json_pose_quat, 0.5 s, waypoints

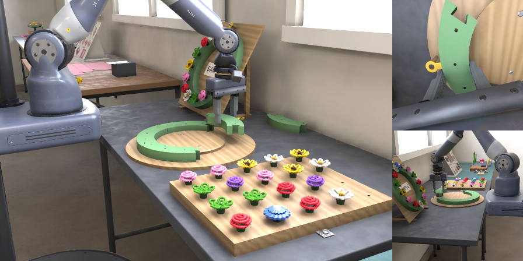R 507 -185 65, 0 1 -100, -99 -14 0, 46. Base. Camera -91 -1260 396, 40 87 -29, 90 -43 -2
{"arm": {"position": [0.507, -0.185, 0.065], "rotation": [0.003, -0.756, 0.654, 0.003], "gripper": 0.046}, "base": [0.000, 0.000, 0.000]}

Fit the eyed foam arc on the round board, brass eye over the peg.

{"arm": {"position": [0.507, -0.185, 0.053], "rotation": [0.003, -0.756, 0.654, 0.000]}}
